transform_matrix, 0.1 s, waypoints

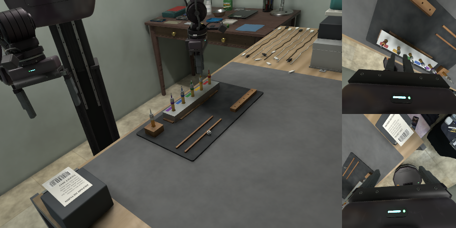R 460 -53 220, 16 7 -99, -16 -98 -10, 110. L 260 440 126, 0 0 -100, 83 -56 0, 21. Base. Camera 1133 91 539, -82 20 -54, 31 94 -13
right matrix: 0.974 -0.162 0.156 0.460 -0.174 -0.982 0.070 -0.053 0.142 -0.096 -0.985 0.220; gripper: 0.110
left matrix: 0.558 0.830 0.000 0.260 0.830 -0.558 -0.001 0.440 -0.001 0.000 -1.000 0.126; gripper: 0.021
base: 0.000 0.000 0.000

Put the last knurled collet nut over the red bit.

right matrix: 0.976 -0.159 0.145 0.460 -0.170 -0.983 0.062 -0.053 0.133 -0.086 -0.987 0.221
left matrix: 0.147 0.989 0.000 0.260 0.989 -0.147 0.006 0.439 0.006 -0.001 -1.000 0.127
